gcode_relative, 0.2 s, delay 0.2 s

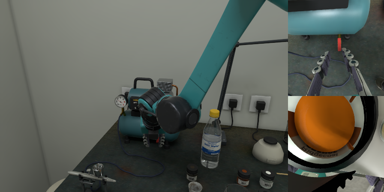R 593 -177 362, 0 0 -100, 0 -100 0, 116. L 492 627 73, 51 10 -85, 21 -98 1, 36. Camera -148 483 490, 91 26 -33, 26 -96 -2

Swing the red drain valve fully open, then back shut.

T2 G91 G1 X-0.1 Y0.0 Z0.0 A0.0 B0.0 C0.0 S35.5
